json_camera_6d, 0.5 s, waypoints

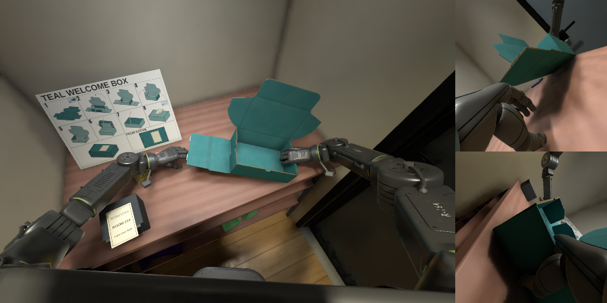R 231 46 787, -34 25 91, -94 -6 -33, 2, tips 13 28 104, 18 44 105, 2 42 105, -10 41 101, -23 40 92. L -172 45 771, 49 29 82, -75 62 23, 36, tips 13 -15 104, 18 -64 105, 3 -64 105, -11 -64 102, -24 -66 92. Base. Head 3 54. Camera 1505, 0 -58 -81
{"right": {"position": [0.231, 0.046, 0.787], "rotation": [0.027, 0.967, -0.254, -0.941, -0.061, -0.333], "gripper": 0.002, "thumb": [0.013, 0.028, 0.104], "index": [0.018, 0.044, 0.105], "middle": [0.002, 0.042, 0.105], "ring": [-0.010, 0.041, 0.101], "little": [-0.023, 0.040, 0.092]}, "left": {"position": [-0.172, 0.045, 0.771], "rotation": [0.449, 0.728, -0.517, -0.748, 0.623, 0.228], "gripper": 0.036, "thumb": [0.013, -0.015, 0.104], "index": [0.018, -0.064, 0.105], "middle": [0.003, -0.064, 0.105], "ring": [-0.011, -0.064, 0.102], "little": [-0.024, -0.066, 0.092]}, "base": [0.000, 0.000, 0.000], "head": [0.050, 0.950]}

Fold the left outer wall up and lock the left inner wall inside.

{"right": {"position": [0.228, 0.053, 0.795], "rotation": [0.065, 0.965, -0.253, -0.974, 0.007, -0.225], "gripper": 0.000, "thumb": [0.019, 0.068, 0.078], "index": [0.015, 0.022, 0.093], "middle": [0.005, 0.031, 0.098], "ring": [-0.010, 0.039, 0.100], "little": [-0.022, 0.039, 0.091]}, "left": {"position": [-0.153, 0.026, 0.728], "rotation": [0.454, 0.724, -0.520, -0.764, 0.616, 0.191], "gripper": 0.040, "thumb": [0.013, -0.013, 0.104], "index": [0.018, -0.066, 0.105], "middle": [0.003, -0.066, 0.105], "ring": [-0.011, -0.066, 0.102], "little": [-0.024, -0.068, 0.092]}, "base": [0.000, 0.000, 0.000], "head": [0.050, 0.950]}
